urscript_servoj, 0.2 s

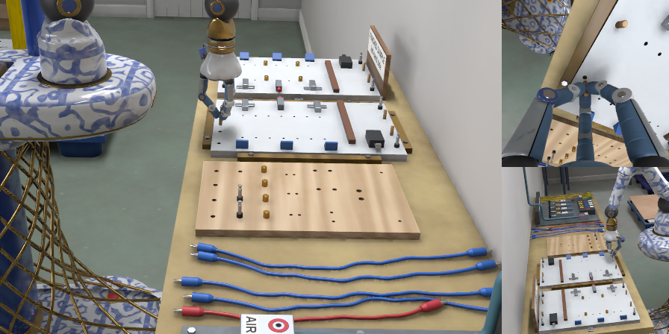R joints -18 27 -15 134 19 20 -13, 380 25 66, -1 0 -100, 100 -1 -1, 2, tips 0 -8 146, 8 5 146, -9 5 147. Torso joints 587. Base. Camera 427 -1410 681, 2 88 -47, 100 -1 2
servoj([-0.3091, 0.4784, -0.2555, 2.3460, 0.3393, 0.3566, -0.2278])
rq_move(251)
set_thumb([0.000, -0.008, 0.146])
set_index([0.008, 0.005, 0.146])
set_middle([-0.009, 0.005, 0.147])
set_torso([0.587])
set_base([0.000, 0.000, 0.0000])

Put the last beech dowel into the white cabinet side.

servoj([-0.3030, 0.4853, -0.2339, 2.3835, 0.3574, 0.2691, -0.2357])
rq_move(255)
set_thumb([0.000, 0.001, 0.142])
set_index([-0.004, -0.001, 0.139])
set_middle([0.004, -0.003, 0.139])
set_base([0.000, 0.000, -0.0002])
